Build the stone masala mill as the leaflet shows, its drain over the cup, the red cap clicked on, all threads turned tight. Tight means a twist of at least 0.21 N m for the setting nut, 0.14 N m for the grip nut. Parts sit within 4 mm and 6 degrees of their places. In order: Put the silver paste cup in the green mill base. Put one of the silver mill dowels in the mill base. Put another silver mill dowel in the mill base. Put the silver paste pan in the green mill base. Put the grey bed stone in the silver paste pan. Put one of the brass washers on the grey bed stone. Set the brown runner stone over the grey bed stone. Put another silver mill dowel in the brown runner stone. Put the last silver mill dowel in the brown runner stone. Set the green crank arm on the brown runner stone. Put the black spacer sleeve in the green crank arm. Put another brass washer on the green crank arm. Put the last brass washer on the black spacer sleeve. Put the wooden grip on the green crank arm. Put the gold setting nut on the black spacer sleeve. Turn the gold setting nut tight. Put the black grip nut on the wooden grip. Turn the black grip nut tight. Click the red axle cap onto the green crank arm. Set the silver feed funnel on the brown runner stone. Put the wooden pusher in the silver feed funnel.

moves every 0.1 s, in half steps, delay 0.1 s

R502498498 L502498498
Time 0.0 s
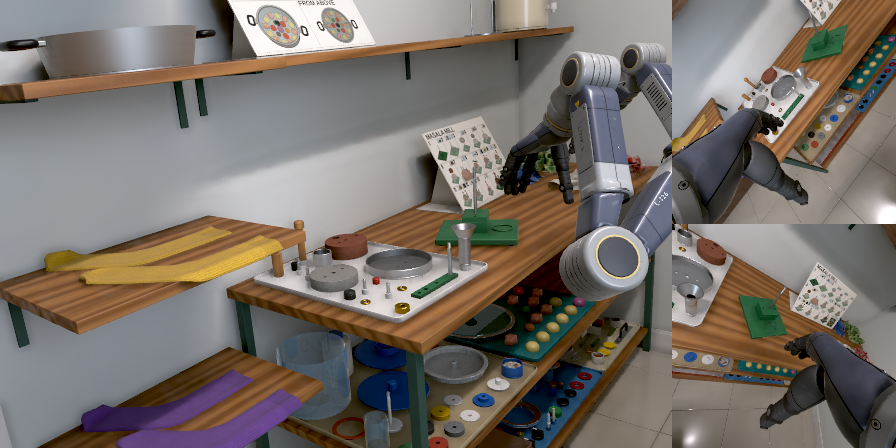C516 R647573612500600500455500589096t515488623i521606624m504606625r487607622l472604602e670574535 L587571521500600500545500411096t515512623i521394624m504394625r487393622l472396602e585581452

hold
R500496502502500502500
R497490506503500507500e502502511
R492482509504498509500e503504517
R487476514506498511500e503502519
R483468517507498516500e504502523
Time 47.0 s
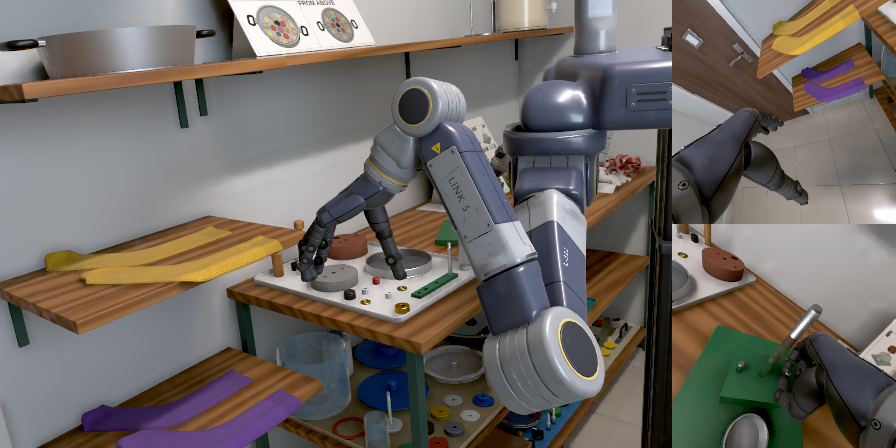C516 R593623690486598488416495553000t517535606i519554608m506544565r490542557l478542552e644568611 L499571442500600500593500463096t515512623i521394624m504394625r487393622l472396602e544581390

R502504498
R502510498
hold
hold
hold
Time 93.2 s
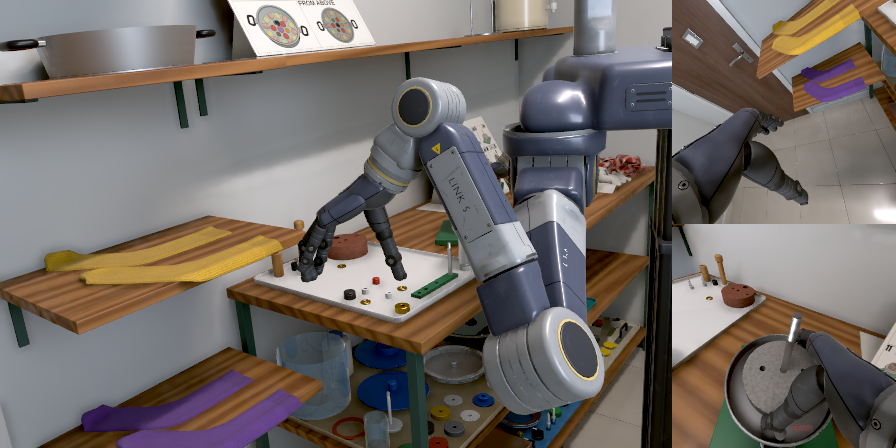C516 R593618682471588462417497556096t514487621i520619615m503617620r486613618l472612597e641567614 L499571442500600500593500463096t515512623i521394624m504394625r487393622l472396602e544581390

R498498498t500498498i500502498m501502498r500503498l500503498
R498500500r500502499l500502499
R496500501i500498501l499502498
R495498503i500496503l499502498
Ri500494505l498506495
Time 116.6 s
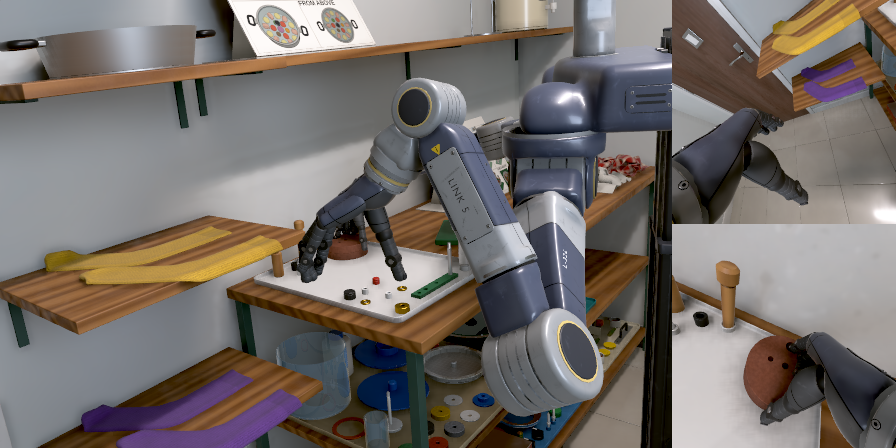C516 R499632666482597483430500572067t515490624i515601625m506544574r490540566l479539560e594562622 L499571442500600500593500463096t515512623i521394624m504394625r487393622l472396602e543581390

Ri500501500
Rt500507502i500496501
Rt500519504i500485503m500500498r500500498l500500498
Rt501531504i501473503m500500497r500500497
Rt501535503i501470502m500500497r500500497l501500497
Rm500500497r500500497
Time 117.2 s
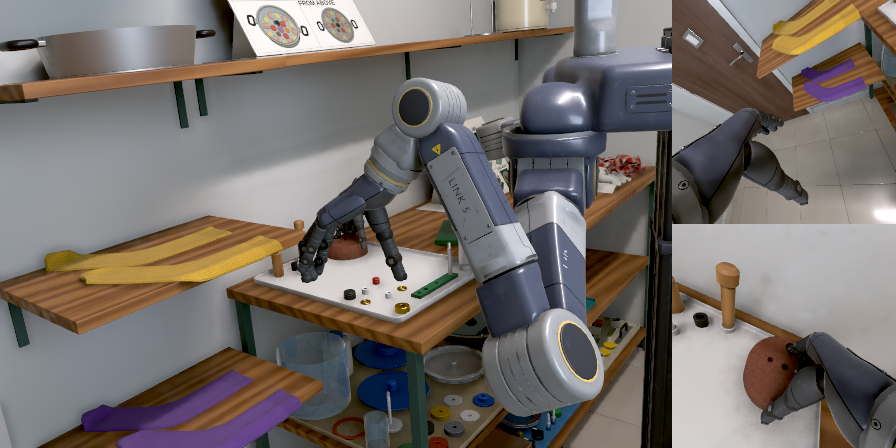C516 R499632666482597484430499572060t515494625i515595627m506544571r490540563l479539557e594562622 L499571442500600500593500463096t515512623i521394624m504394625r487393622l472396602e543581390

Rm500500497r500500497l501500498
Rm500500497r500500497l500500498
Rm500500497r500500497l500500498
hold
Rm500500497r500501497l500501498
hold
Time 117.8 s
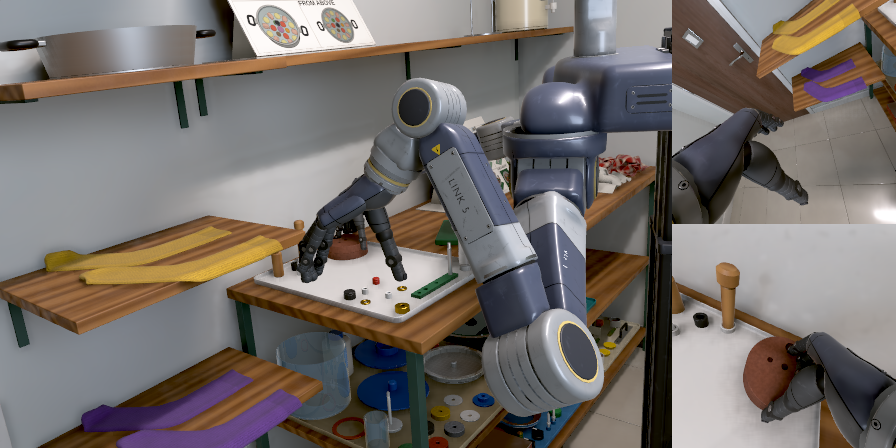C516 R499632666482597484430499572060t515494625i515595627m506544566r490540558l479540553e594562622 L499571442500600500593500463096t515512623i521394624m504394625r487393622l472396602e543581390

R500500500m500500497l500501498
R500494500
R500486500m500501498r499501499l500501499
R500480500
R500476500
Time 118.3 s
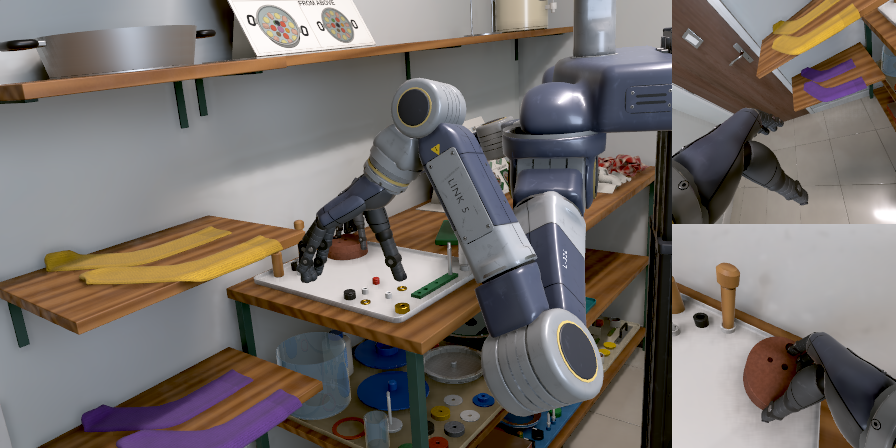C516 R499632666483597484430500572060t515495625i515595627m506544563r490541556l478541551e595561622 L499571442501600500593499463096t515512623i521394624m504394625r487393622l472396602e543581390

Rt502532502r500502499
hold
R504484499
Re500490500
Rt502528501i501470501
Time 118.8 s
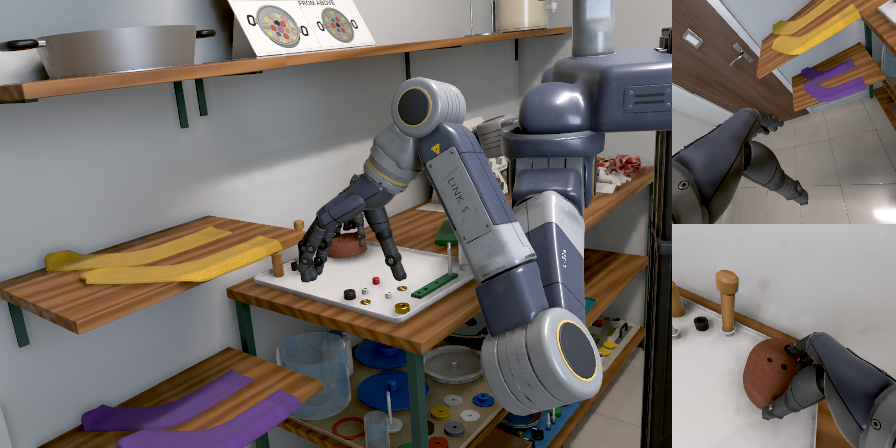C516 R498629666482597484430499572058t515498626i515597626m506545562r490543556l478542551e595560623 L499571442500600500593500463096t515512623i521394624m504394625r487393622l472396602e544581390

hold
hold
R503496496
R503500496
R502504498
